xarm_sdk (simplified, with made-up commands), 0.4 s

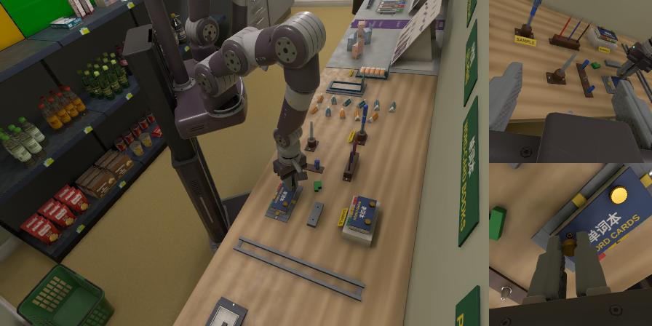R 203 -381 63, -1 0 -100, -96 -28 1, 15. L 299 66 258, 41 -87 -29, -81 -49 33, 94. Base. Camera 39 -976 813, 3 71 -71, 96 -22 -17
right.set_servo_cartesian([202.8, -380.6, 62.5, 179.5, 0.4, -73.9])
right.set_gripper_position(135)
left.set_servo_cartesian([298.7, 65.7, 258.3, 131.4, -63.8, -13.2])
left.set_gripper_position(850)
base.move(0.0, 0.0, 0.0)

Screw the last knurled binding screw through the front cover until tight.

right.set_servo_cartesian([204.3, -381.8, 52.7, 179.5, 0.4, -73.9])
right.set_gripper_position(81)
left.set_servo_cartesian([298.6, 66.1, 258.3, 131.5, -63.8, -13.3])
